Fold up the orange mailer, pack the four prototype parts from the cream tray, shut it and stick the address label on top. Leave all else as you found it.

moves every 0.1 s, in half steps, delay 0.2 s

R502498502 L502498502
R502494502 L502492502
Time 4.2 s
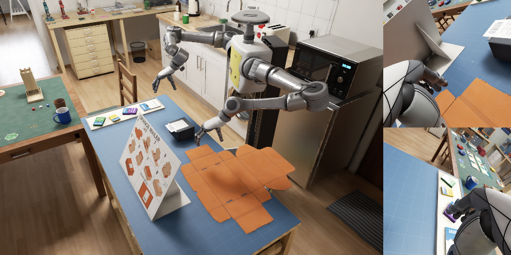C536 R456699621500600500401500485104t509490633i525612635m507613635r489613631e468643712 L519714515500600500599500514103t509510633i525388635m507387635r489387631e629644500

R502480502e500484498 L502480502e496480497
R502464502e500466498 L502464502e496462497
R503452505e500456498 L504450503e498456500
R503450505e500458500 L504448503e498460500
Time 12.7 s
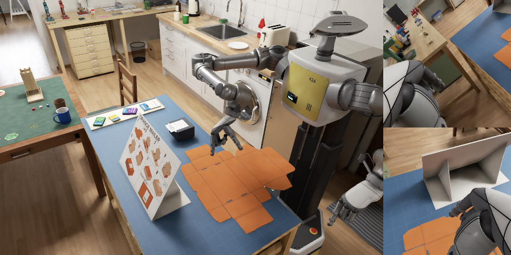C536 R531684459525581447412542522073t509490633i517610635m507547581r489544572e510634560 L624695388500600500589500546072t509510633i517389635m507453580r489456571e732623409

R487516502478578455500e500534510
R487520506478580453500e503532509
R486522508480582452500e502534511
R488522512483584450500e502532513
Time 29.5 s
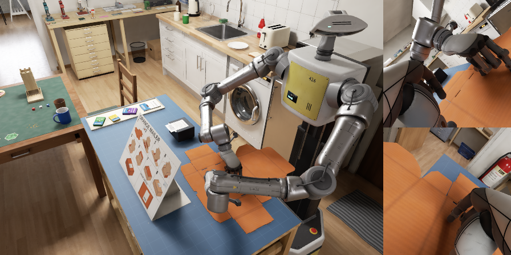C536 R547743478501600499546499411055t511501633i517597636m507547578r489544569e524687584 L519727452487588545499545411025t515478622i517420623m507453581r489456571e604677408

L546518525507478495500e570522474
L539524519507480495500
L530524514507484497500
L521520510504488499500
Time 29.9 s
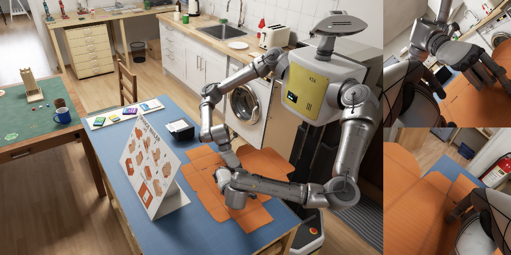C536 R547743478501600499546499411055t511501633i517597636m507547578r489544569e524687584 L530730458483587545516548414025t515478622i517420623m507453581r489456571e621681399

L511516506502492498500
L506508503502496498500
L502504500
hold
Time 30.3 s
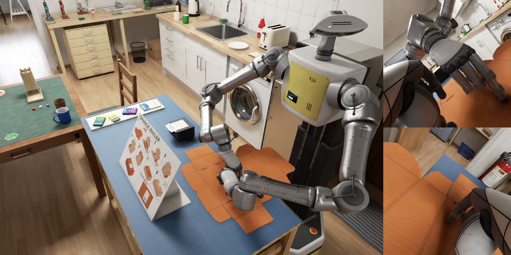C536 R547743478501600499546499411055t511501633i517597636m507547578r489544569e524687584 L534733460480587546523550416025t515478622i517420623m507453581r489456571e629684398

hold
L491464496498504502500
L481434491493508503500
L465454481487514504500
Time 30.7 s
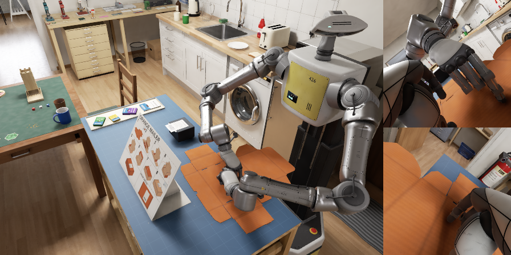C536 R547743478501600499546499411055t511501633i517597636m507547578r489544569e524687584 L534733460480586546523550417025t515478622i517420623m507453581r489456571e629685398

L449486477485522505500e428468517
L442502473482524507500
L442504471481524507500
L442504471479524506500
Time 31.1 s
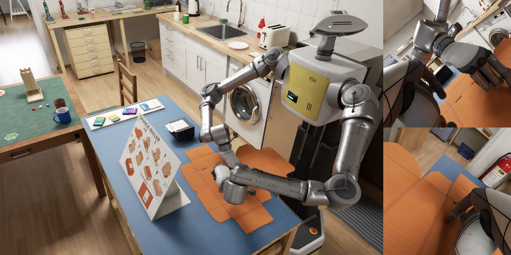C536 R547743478501600499546499411055t511501633i517597636m507547578r489544569e524687584 L525725455482590540510543410026t515478622i517420623m507453581r489456571e619677398

L442506471479524506500
L442512473479524506500
L446520474480524509500
L466546484485518505500
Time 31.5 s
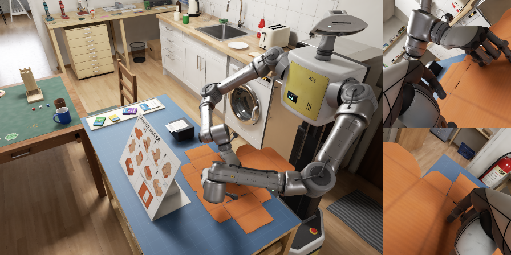C536 R547743478501600499546499411055t511501633i517597636m507547578r489544569e524687584 L513726449484594530491529405026t515478622i517420623m507453581r489456571e602672407

L487568494489510502500
L497550495
L499518496496500501500
L500502498
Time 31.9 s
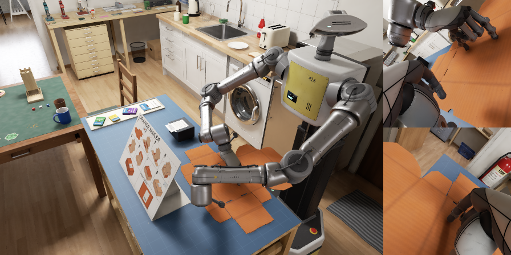C536 R547743479501600499546499411055t511501633i517597636m507547578r489544569e524687584 L506736446484596524479521405026t515478622i517420623m507453581r489456571e588670420

hold
L500504498
L502514498
L504524501
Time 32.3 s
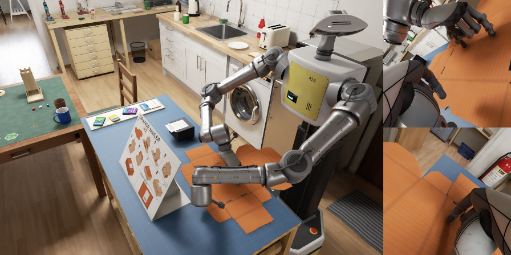C536 R547743479501600499546499411055t511501633i517597636m507547578r489544569e524687584 L506737445483596523479519404026t515478622i517420623m507453581r489456571e587670421

L504528501
L504528501e491502515
L504524503
L504518501
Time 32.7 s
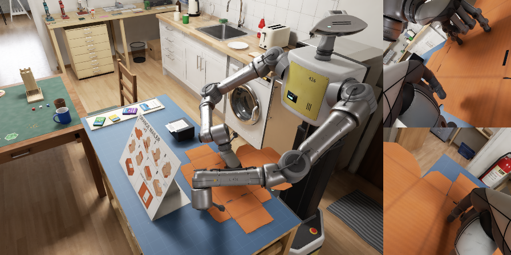C536 R547743479501600499546499411055t511501633i517597636m507547578r489544569e524687584 L507742446484596523479519404026t515478622i517420623m507453581r489456571e587672423

L508510503
L513504504
L519504506
L521502508t500501501
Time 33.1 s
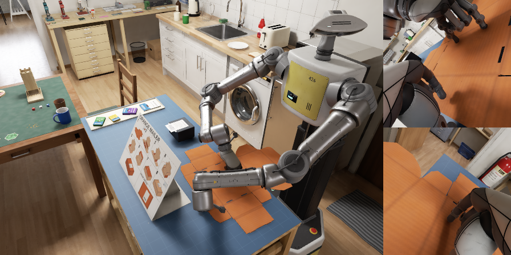C536 R547743479501600499546499411055t511502633i517597636m507547578r489544569e524687584 L508745447483596522479519404026t515479621i517420623m507453581r489456571e587673423

L515498505
L512494500t501496500
L511484498507498495500
L509476497511498494500t501492499
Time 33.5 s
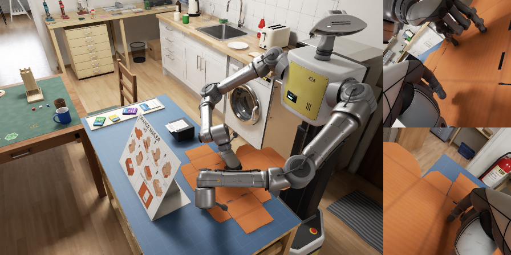C536 R547743479501600499546499411054t511502633i517598636m507547578r489544569e524687584 L510744448483596522478518404032t514484623i517420623m507453581r489456571e591674419

L510470500516496493500t502490498
L514462501522494490500t502489498
L522460504528488489500t502487497
L527460507528482489500t503485497
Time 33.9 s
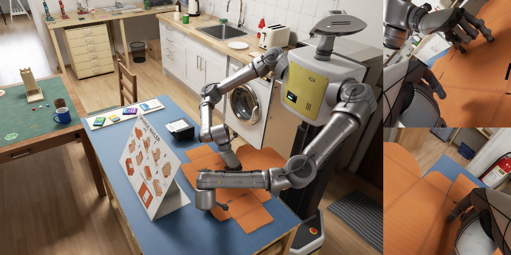C536 R547743479501600499546499411054t511502633i517598636m507547578r489544569e524687584 L511738448486594531480528406034t513486624i517420623m507453581r489456571e592673418

L538462513522480490500t503482497e560516450
L547470521516478491500t503481497e575518443
L556488528512476490500t503482498e585526448
L555502530510474492500t501496500e585530456
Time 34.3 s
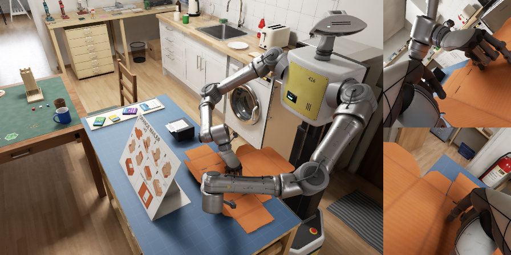C536 R547743478501600499546499411055t511502633i517597636m507547578r489544569e524687584 L516728450486589543493543410029t514482621i517420623m507453581r489456571e599674411

L550510525509476494500t499507502e579526466
L546518525509478494500t498509502
L539522519507480495500t499507501
L530524514505484497500
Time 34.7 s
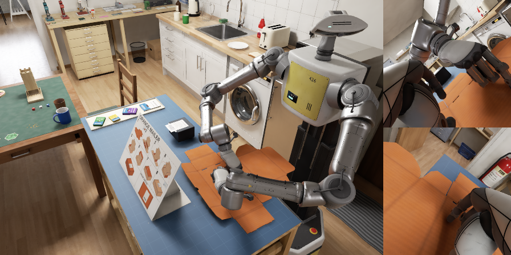C536 R547743478501600499546499411055t511501633i517597636m507547578r489544569e524687584 L528729456483588545511548413021t516474621i517420623m507453581r489456571e617679400

L521520510505488497500
L511516506504490499500
L506510503
hold
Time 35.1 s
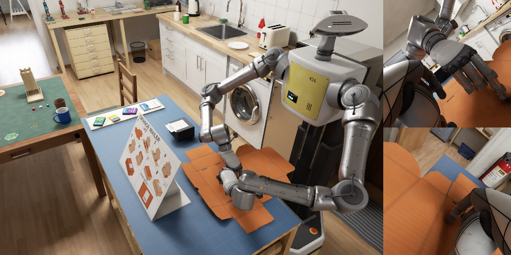C536 R547743478501600499546499411055t511501633i517597636m507547578r489544569e524687584 L533733459481587546523550416026t515479622i517420623m507453581r489456571e627683398

hold
hold
L491464496498504500500
L481434491494508501500e474456485
L465452481487514504500e452458497
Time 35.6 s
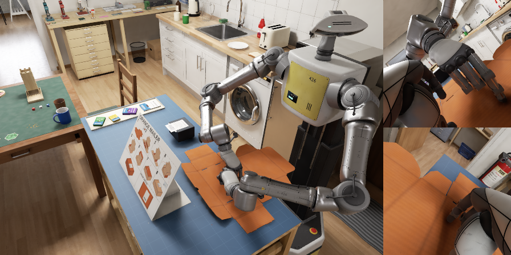C536 R547743478501600499546499411055t511501633i517597636m507547578r489544569e524687584 L534734460480586546524550417026t515479622i517420623m507453581r489456571e629684398

L449486477483522505500e430472518
L442502473482526507500e417476530
L440506471481524507500
L442506471481524507500
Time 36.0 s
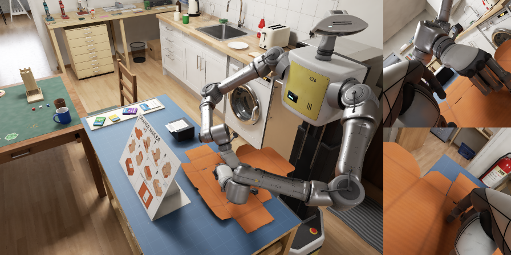C536 R547743478501600499546499411055t511501633i517597636m507547578r489544569e524687584 L527724456482589541513543411026t515479622i517420623m507453581r489456571e619677398

L442506473481524507500
L442510473478524508500
L448520474478524508500
L467548482483516505500
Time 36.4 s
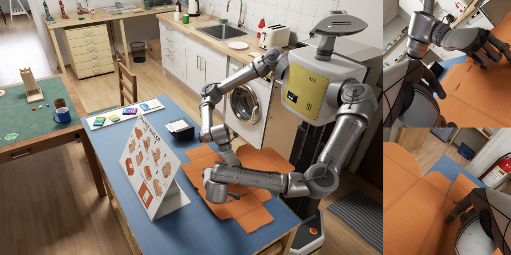C536 R547743478501600499546499411055t511501633i517597636m507547578r489544569e524687584 L514726449484593532493531405026t515479622i517420623m507453581r489456571e601671407

L485568493489510502500
L496550497
hold
hold
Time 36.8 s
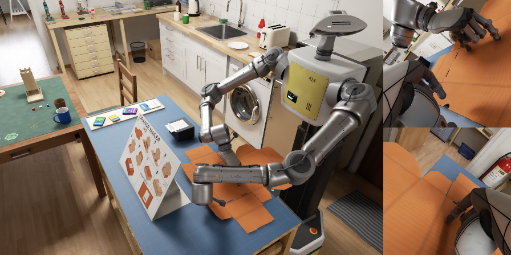C536 R547743479501600499546499411055t511502633i517598636m507547578r489544569e524687584 L506735446484596524479521404026t515479622i517420623m507453581r489456571e588669420

L500502498
hold
hold
L499516494509498496500
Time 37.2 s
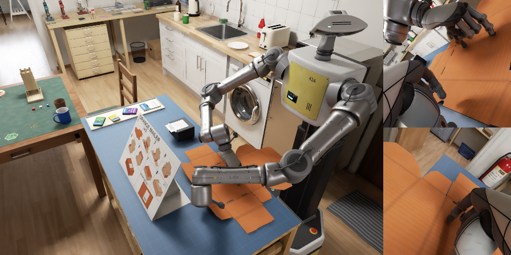C536 R547743479501600499546499411055t511502633i517598636m507547578r489544569e524687584 L506737445484596523479519404026t515479622i517420623m507453581r489456571e587670421

L501530492518496493500
L511530504518496493500
L519520509511496494500
L525510509507498497500
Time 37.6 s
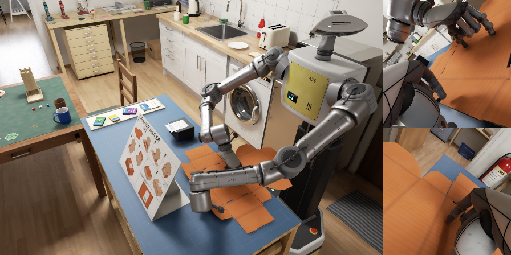C536 R547743478501600499546499411055t511501633i517597636m507547578r489544569e524687584 L506740445486595529481527406026t515479622i517420623m507453581r489456571e582669428

L527500509
L523496508
L515490507
L511480506504498499500
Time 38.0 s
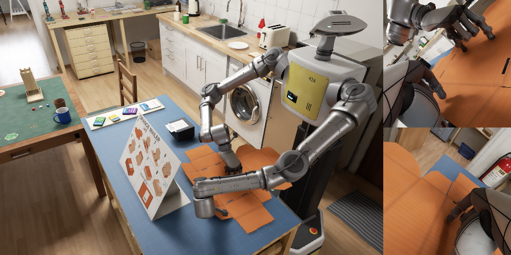C536 R547743479501600499546499411055t511502633i517598636m507547578r489544569e524687584 L511743447488593534483532407026t515479622i517420623m507453581r489456571e588674423

L509472504509496497500
L511466504517490495500
L515462507521486494500
L523460508518484493500t500498500
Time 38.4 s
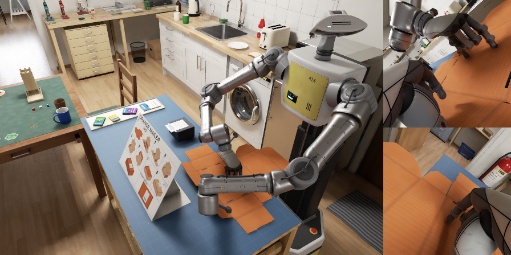C536 R547743479501600499546499411055t511502633i517598636m507547578r489544569e524687584 L514739449488592536485535407027t515480622i517420623m507453581r489456571e594676417

L530464514511482494500
L541470520507480495500t501496499
L551478523505478495500t501495499
L553494524505478495500t501495499
